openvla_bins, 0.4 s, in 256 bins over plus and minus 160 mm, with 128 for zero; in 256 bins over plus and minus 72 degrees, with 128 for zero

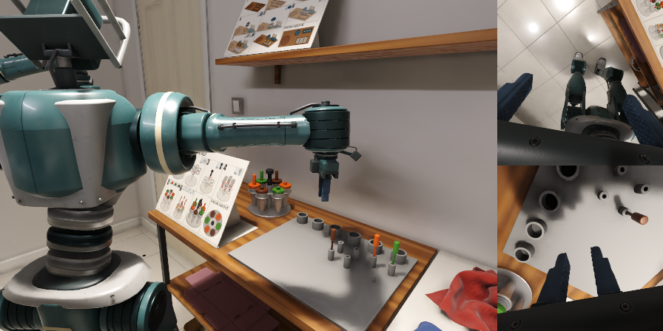R 233 93 873, 0 96 27, 0 27 -96, 27. L -527 -133 907, 1 96 28, 100 2 -8, 110. Base. Camera 511, -1 -96 -28

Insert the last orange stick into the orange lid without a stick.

180 150 74 128 127 127 63 128 128 128 128 128 128 255 128 128 128
